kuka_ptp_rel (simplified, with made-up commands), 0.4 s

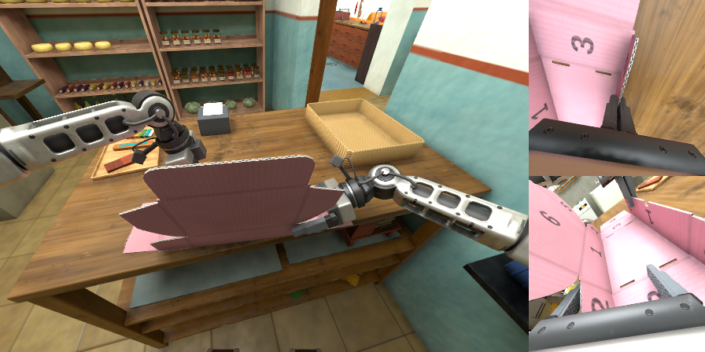R joints 48 50 -66 97 -51 55 -64, 402 -71 40, -12 91 -40, 96 0 -28, 101. L joints 79 43 -81 93 -91 79 146, 492 158 62, 5 -24 -97, 99 14 2, 3. Torso joints 328. Base. Head 0 43. Camera 122 0 426, 73 0 -68, 0 -100 0

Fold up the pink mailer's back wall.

R: PTP_REL {A1 1.24, A2 -1.57, A3 -1.44, A4 -3.00, A5 0.91, A6 0.83, A7 6.58}
R: GRIP(96.1)
L: PTP_REL {A1 0.06, A2 -0.02, A3 -0.01, A4 0.18, A5 -0.11, A6 0.03, A7 0.22}
L: GRIP(46.9)
